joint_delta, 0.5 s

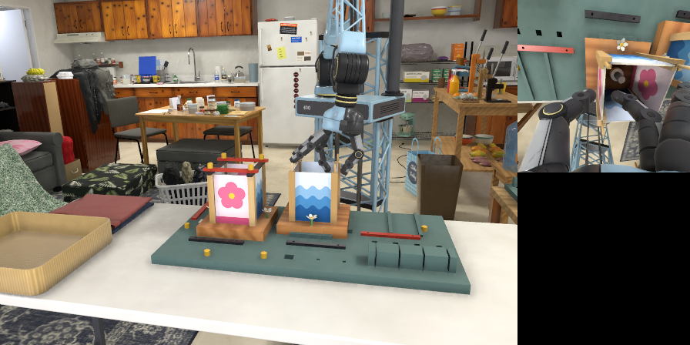R joints -38 36 -3 108 -8 38 104, 586 341 208, 4 -11 -99, 47 -88 12, 26, tips 0 -25 178, 30 122 159, 0 24 180, -30 125 157. Torso joints 608. Base. Camera 1642 988 542, -71 -64 -27, -66 75 -3

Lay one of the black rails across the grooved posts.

R500500500500500500500626t500433498i500503498m500566499r500500500 B500500500
